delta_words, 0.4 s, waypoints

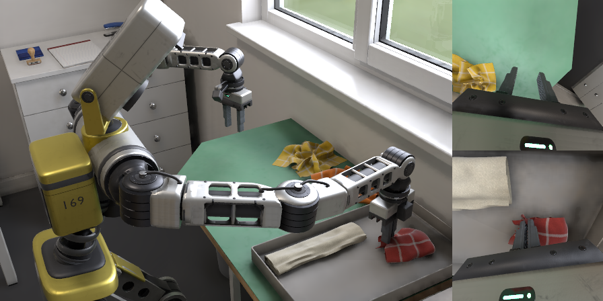R 348 846 1005, 0 100 0, 76 0 65, 4. L -13 754 1445, 0 100 0, -72 0 70, 42. Base. Camera 875, -3 50 86, 100 5 0

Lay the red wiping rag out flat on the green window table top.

R left 28 up 153 near 29 tipaway 1 tipright 2 open 2 L right 0 B500500500
